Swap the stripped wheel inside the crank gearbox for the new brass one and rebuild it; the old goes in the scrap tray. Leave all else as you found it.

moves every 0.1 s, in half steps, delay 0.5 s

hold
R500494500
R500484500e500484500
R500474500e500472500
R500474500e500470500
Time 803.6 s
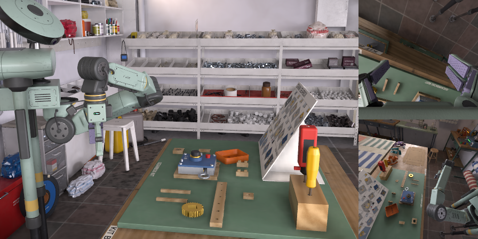C514 R439588539500600500474500597120e472557618

R500488500
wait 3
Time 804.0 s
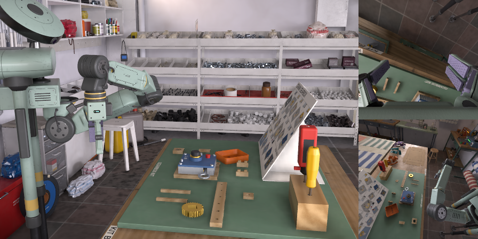C514 R439585539500600500474500597120e472556618

hold
hold
B501498500
B502493499
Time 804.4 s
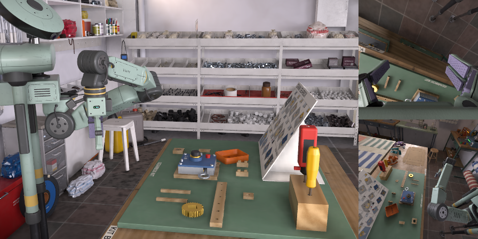C514 R439583539500600500474500597120e472552618

B504488498
B506482497
B508478497
B510473497
B511469496
B512465495
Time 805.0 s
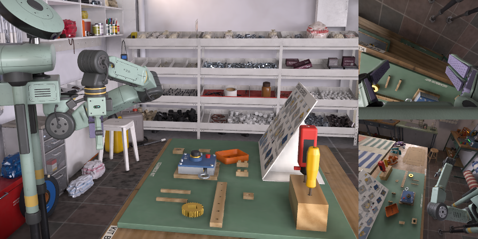C514 R440583538500600500474500597120e473552617

B513463494
B514460494
B515458494
B515456494
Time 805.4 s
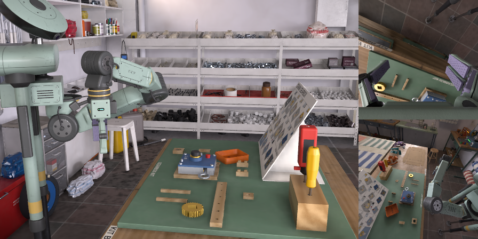C514 R445583529500600500475500597120e478552609

B516454494
B516455494
B516454493
B516455493
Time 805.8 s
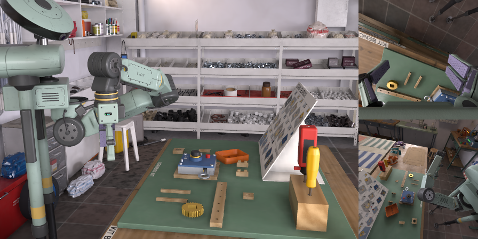C514 R453583513500600500477500597120e487552593

B516456494
B515458495
B514461495
R498498501 B513463494
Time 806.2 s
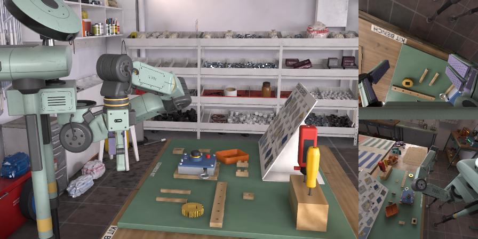C514 R463583495500600500478500598120e498552574

B511467495
B510470496
B509474497
B507480497
